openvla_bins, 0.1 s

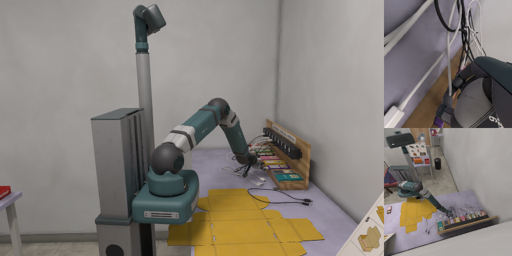R 415 231 1502, 87 44 24, -17 -19 97, 0, tips 20 41 103, 20 50 104, 7 44 65. Base. Camera 580, -3 -98 -20

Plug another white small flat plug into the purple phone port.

129 128 128 128 128 128 0 128 128 128 127 128 129 128 129 127 128 128 128
